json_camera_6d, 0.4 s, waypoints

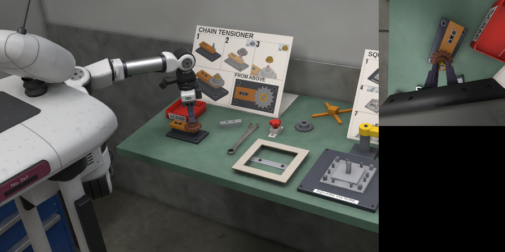R 8 -31 1846, 12 85 52, -2 -52 85, 18. Base. Camera 1000, -12 -85 -51
{"arm": {"position": [0.008, -0.031, 1.846], "rotation": [-0.993, 0.112, 0.048, -0.017, -0.519, 0.855], "gripper": 0.018}, "base": [0.000, 0.000, 0.000]}

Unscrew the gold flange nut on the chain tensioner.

{"arm": {"position": [0.008, -0.031, 1.847], "rotation": [-0.993, 0.112, 0.048, -0.017, -0.519, 0.855], "gripper": 0.033}, "base": [0.000, 0.000, 0.000]}
